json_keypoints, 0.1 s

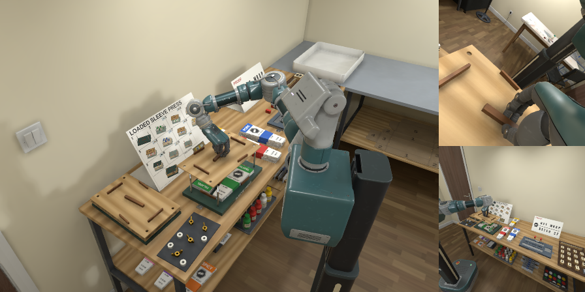R 394 -353 177, -2 1 -100, -95 31 2, 7, tips 16 37 123, 24 59 125, 7 58 125, -10 43 56, -22 42 50. Base. Camera 128 706 1062, 20 -77 -61, -97 -24 0
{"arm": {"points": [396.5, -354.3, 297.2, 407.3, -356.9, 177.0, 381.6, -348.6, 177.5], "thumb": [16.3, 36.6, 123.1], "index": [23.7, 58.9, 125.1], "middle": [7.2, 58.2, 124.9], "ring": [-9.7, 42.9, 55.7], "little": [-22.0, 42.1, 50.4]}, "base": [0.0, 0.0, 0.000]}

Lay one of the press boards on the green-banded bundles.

{"arm": {"points": [384.1, -360.9, 292.9, 390.6, -362.4, 172.6, 371.3, -357.1, 173.2], "thumb": [16.5, 51.9, 117.6], "index": [22.5, 52.1, 122.5], "middle": [6.1, 48.4, 120.1], "ring": [-9.8, 43.1, 55.6], "little": [-21.5, 41.7, 50.6]}, "base": [-0.1, -0.2, 0.000]}
